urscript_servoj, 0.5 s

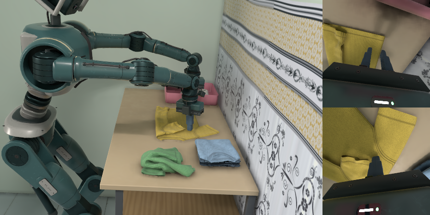R joints 88 -4 -113 47 -80 69 -7, 579 13 23, 9 0 -100, 84 -54 8, 0. L joints 88 27 -100 53 95 -80 -65, 611 239 62, 0 0 -100, 100 -1 0, 26. Torso joints 341. Base. Camera 337 -1340 646, 8 93 -37, 100 -6 6
servoj([1.5374, -0.0653, -1.9732, 0.8238, -1.3907, 1.1997, -0.1233]) # right
rq_move(255) # right
servoj([1.5329, 0.4657, -1.7520, 0.9266, 1.6604, -1.3888, -1.1284]) # left
rq_move(195) # left
set_torso([0.341])
set_base([0.000, 0.000, 0.0000])

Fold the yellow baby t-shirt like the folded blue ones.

servoj([1.5969, -0.0182, -1.9683, 0.9126, -1.4190, 1.1363, 0.0751]) # right
rq_move(220) # right
servoj([1.5328, 0.4656, -1.7520, 0.9254, 1.6607, -1.3887, -1.1287]) # left
set_base([0.000, 0.000, 0.0001])
